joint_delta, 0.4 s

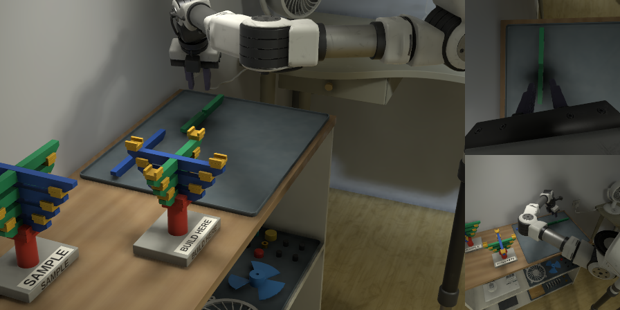R joints -16 92 96 87 76 65 31, 735 -342 117, -6 -37 -93, -99 15 1, 28. Torso joints 673. Base. Camera 647 1374 814, 0 -89 -46, -100 -1 1

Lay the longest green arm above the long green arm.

R611443511385499508640500 B500500500
